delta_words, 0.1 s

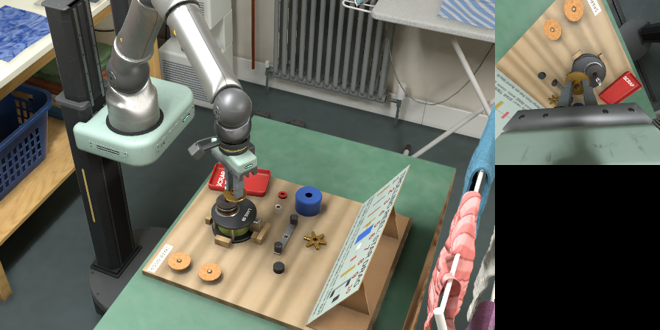R -36 1011 1096, 0 100 0, -56 0 83, 19. Camera 1190, -1 65 76, 100 1 0

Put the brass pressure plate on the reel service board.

R right 12 down 40 near 29 tipaway 0 close 2
